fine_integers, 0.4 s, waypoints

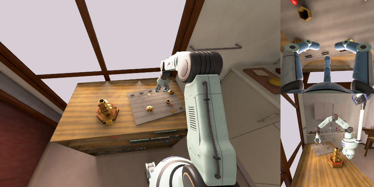R 587 -40 89, 0 1 -100, 55 83 1, 43, tips 0 -30 133, 26 15 133, -25 15 133. Base. Head -6 50. Camera 46 202 715, 64 -7 -77, -11 -99 0
58736,-3984,8887,-9079,-30031,-105,4295,0,-2955,13269,2561,1453,13268,-2534,1494,13254,0,0,0,-1064,8720

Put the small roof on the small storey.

62090,-16000,5221,-10258,-29694,30,4322,0,-2938,13269,2589,1460,13280,-2503,1439,13204,-1,-5,0,-1066,8720
